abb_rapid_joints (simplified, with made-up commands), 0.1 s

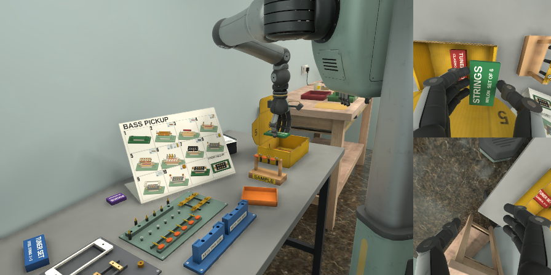R joints 111 48 -121 103 -72 10 57, 525 -304 256, 0 0 -100, 9 100 0, 79, tips 0 -49 145, 23 48 147, 0 48 147, -23 48 147. L joints 87 15 -107 87 -71 -2 113, 527 47 147, 1 -2 -100, -66 75 -2, 49, tips 0 36 145, 23 -30 146, 0 -30 146, -23 -30 147. Torso joints 859. Base. Camera -596 543 516, 94 -15 -31, -17 -98 -4
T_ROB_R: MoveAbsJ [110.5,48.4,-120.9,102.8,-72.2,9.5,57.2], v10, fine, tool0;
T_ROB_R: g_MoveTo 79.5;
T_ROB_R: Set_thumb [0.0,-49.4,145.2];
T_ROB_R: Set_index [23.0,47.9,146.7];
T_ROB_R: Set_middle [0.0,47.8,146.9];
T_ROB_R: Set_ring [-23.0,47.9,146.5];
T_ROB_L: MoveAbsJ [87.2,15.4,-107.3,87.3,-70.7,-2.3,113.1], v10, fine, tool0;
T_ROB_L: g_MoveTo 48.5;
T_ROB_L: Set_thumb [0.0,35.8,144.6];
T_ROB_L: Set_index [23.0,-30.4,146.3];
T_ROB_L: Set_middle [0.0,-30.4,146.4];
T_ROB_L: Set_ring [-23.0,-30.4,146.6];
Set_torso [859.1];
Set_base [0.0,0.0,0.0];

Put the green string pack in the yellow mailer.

T_ROB_R: MoveAbsJ [110.4,48.4,-120.9,102.9,-72.1,9.4,57.2], v20, fine, tool0;
T_ROB_R: g_MoveTo 80.2;
T_ROB_R: Set_thumb [0.0,-49.8,145.1];
T_ROB_R: Set_index [23.0,48.3,146.7];
T_ROB_R: Set_middle [0.0,48.1,146.9];
T_ROB_R: Set_ring [-23.0,48.3,146.5];
T_ROB_L: MoveAbsJ [85.5,6.6,-109.2,71.7,-68.4,0.7,109.5], v800, fine, tool0;
T_ROB_L: g_MoveTo 34.0;
T_ROB_L: Set_thumb [0.0,26.5,143.1];
T_ROB_L: Set_index [23.0,-26.6,145.8];
T_ROB_L: Set_middle [0.0,-25.7,145.5];
T_ROB_L: Set_ring [-23.0,-26.0,145.8];
Set_torso [860.9];
Set_base [0.0,-0.3,0.0];
